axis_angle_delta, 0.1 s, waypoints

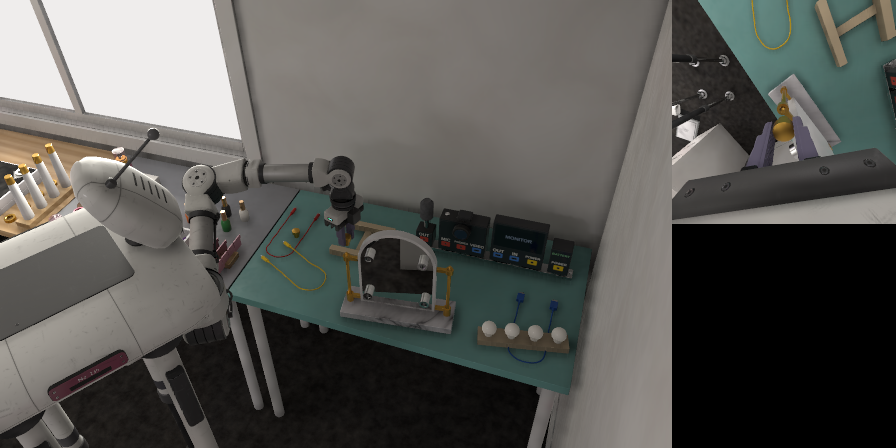R 695 65 278, -1 -1 -100, 97 25 -1, 26. Base. Camera 17 -985 1415, 40 64 -66, 81 -58 -8

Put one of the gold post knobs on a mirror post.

position: 0.0 0.0 -1.0; rotation: -0.04 -0.29 -0.96 0.6; gripper: 1.8
base: -0.1 0.1 0.0
